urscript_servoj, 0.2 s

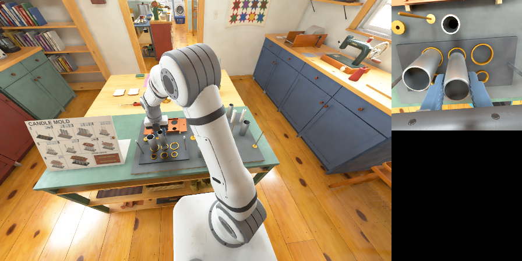R joints -33 29 105 0 46 33, 496 280 161, 0 0 -100, 1 -100 0, 34. Torso joints 511. Base. Head -7 49. Camera 1 141 739, 65 -8 -75, -12 -99 0
servoj([-0.5717, 0.4996, 1.8368, -0.0032, 0.8019, 0.5688])
rq_move(177)
set_torso([0.511])
set_base([0.000, 0.000, 0.0000])
set_head([-0.1221, 0.8549])

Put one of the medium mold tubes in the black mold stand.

servoj([-0.5730, 0.5194, 1.8475, -0.0032, 0.7714, 0.5699])
rq_move(199)
set_base([0.000, 0.000, 0.0005])
set_head([-0.1202, 0.8549])
